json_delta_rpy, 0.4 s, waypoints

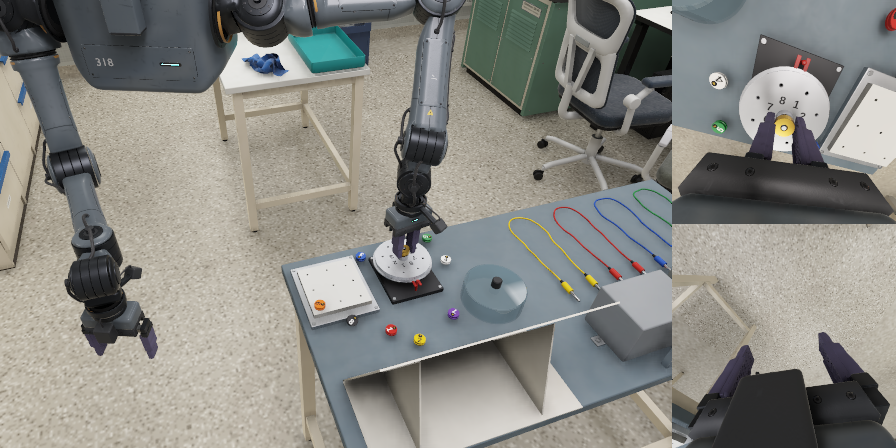R 463 -2 857, 0 0 -100, 0 -100 0, 94. L 172 562 893, 0 0 -100, 50 -87 0, 27. Base. Camera 1034 444 1717, -75 -4 -66, -6 100 1

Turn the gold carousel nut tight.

{"right": {"position": {"x": 0.3, "y": -0.4, "z": 0.3}}, "left": {"position": {"x": 0.7, "y": -0.8, "z": 0.1}, "rotation": {"roll": 0.0, "pitch": 0.0, "yaw": -46.7}, "grip": 0.00}, "base": {"forward": -0.1, "left": 0.0, "turn_left": 0.0}}
